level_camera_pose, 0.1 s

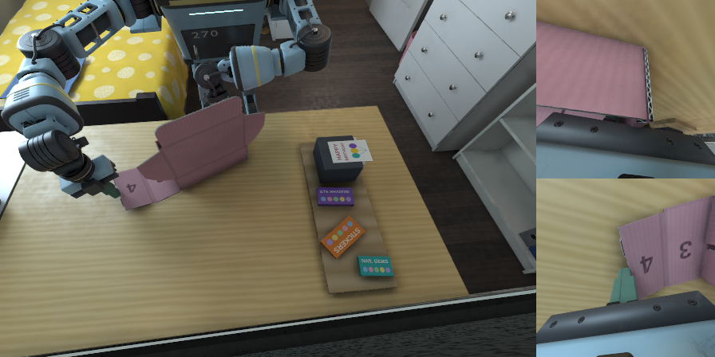R -419 622 323, 11 99 5, 85 -12 52, 0. L -95 629 531, 31 86 -41, 84 -5 54, 14. Base. Camera 653, 2 86 52, 100 -2 0
R395655331511599505585488552000 L476657383531586459584495554014 B500500500

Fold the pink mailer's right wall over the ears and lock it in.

R398653332523596513582473550000 L477660382533585458583494555014
